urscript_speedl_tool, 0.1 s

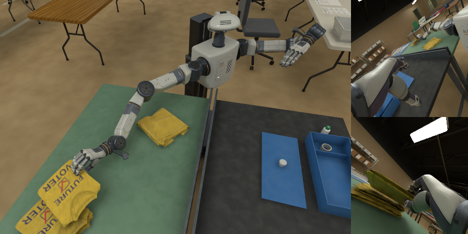R -424 878 521, -58 40 -71, -26 -92 -31, 12, tips 15 33 123, 21 60 125, 4 60 125, -12 60 121, -27 58 110. L 615 700 1101, -30 92 -24, 73 39 56, 96, tips 15 12 123, 21 -104 125, 4 -107 126, -12 -107 122, -28 -105 102. Camera 1769, 0 71 70, 100 0 0

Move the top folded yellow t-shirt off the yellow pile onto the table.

speedl(in_tool([0.003, 0.000, -0.038, -0.06, 0.10, 0.03]), a=5) # right
rq_move(254) # right
set_thumb([0.000, 0.000, 0.000]) # right
set_index([0.000, 0.000, 0.000]) # right
set_middle([0.000, 0.000, 0.000]) # right
set_ring([0.000, 0.000, 0.000]) # right
set_little([0.000, 0.000, 0.000]) # right
speedl(in_tool([0.000, 0.000, 0.000, 0.00, 0.00, 0.00]), a=5) # left
rq_move(0) # left
set_thumb([0.000, 0.000, 0.000]) # left
set_index([0.000, 0.000, 0.000]) # left
set_middle([0.000, 0.000, 0.000]) # left
set_ring([0.000, 0.000, 0.000]) # left
set_little([0.000, 0.000, 0.000]) # left
